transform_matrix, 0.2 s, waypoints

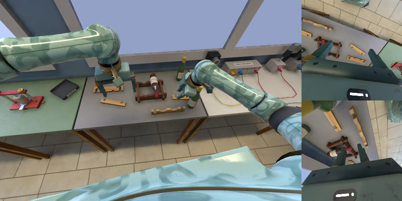R 472 -251 174, 26 24 -94, -92 36 -17, 35. L 446 45 302, 0 0 -100, 0 100 0, 110. Base. Head -12 55. Camera 116 -15 685, 55 -12 -82, -21 -98 0
right matrix: -0.295 -0.918 0.263 0.472 -0.903 0.358 0.237 -0.251 -0.312 -0.168 -0.935 0.174; gripper: 0.035
left matrix: -1.000 0.000 -0.001 0.446 0.000 1.000 0.001 0.045 0.001 0.001 -1.000 0.302; gripper: 0.110
base: 0.000 0.000 0.000
head: -0.213 0.968

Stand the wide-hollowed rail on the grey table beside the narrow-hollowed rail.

right matrix: -0.230 -0.961 0.154 0.466 -0.955 0.253 0.157 -0.228 -0.190 -0.111 -0.976 0.141
